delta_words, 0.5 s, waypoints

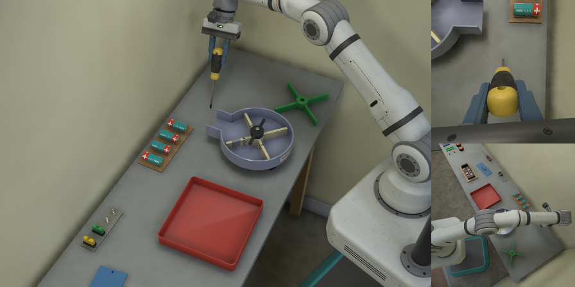R 4 1099 1319, -14 91 -38, -94 0 33, 31. Base. Camera 1268, 0 75 66, 100 0 0

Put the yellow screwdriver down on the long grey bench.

R right 1 down 8 tipaway 0 close 31 B500500500
